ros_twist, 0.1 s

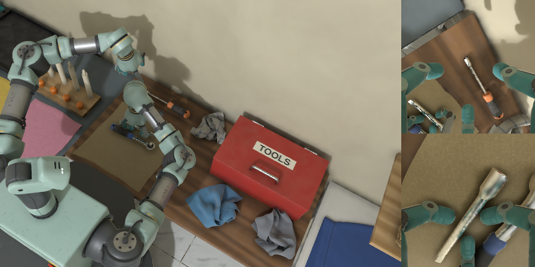R 503 65 5, 0 0 -100, -100 -4 0, 35, tips 0 -25 132, 21 12 132, -23 13 132. L 645 167 151, 31 -1 -95, 95 -1 31, 69, tips 0 43 146, 37 -21 146, -37 -21 146. Base. Camera -85 -412 1232, 49 18 -85, 49 -87 10

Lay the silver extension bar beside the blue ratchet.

right_twist: {linear: {x: 0.000, y: 0.000, z: 0.000}, angular: {x: 0.00, y: 0.00, z: 0.00}}
right_gripper: {position: 0.036}
right_thumb: {thumb_x: 0.000, thumb_y: 0.000, thumb_z: 0.000}
right_index: {index_x: 0.000, index_y: 0.000, index_z: 0.000}
right_middle: {middle_x: 0.000, middle_y: 0.000, middle_z: 0.000}
left_twist: {linear: {x: 0.000, y: 0.000, z: 0.000}, angular: {x: 0.00, y: 0.00, z: 0.00}}
left_gripper: {position: 0.070}
left_thumb: {thumb_x: 0.000, thumb_y: 0.000, thumb_z: 0.000}
left_index: {index_x: 0.000, index_y: 0.000, index_z: 0.000}
left_middle: {middle_x: 0.000, middle_y: 0.000, middle_z: 0.000}
cmd_vel: {linear: {x: 0.000, y: 0.000}, angular: {z: 0.00}}
